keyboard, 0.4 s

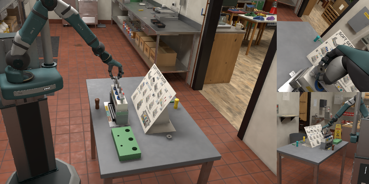R -101 656 1360, 1 100 -2, 90 -1 43, 22, tips 15 27 124, 21 65 125, 4 64 125. Base. Camera 1714, 4 49 87, 100 -7 0

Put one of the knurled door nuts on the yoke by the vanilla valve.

> d1 f4 s1 x15 thumb 0 -6 2 index 0 8 2 middle 0 -2 -3
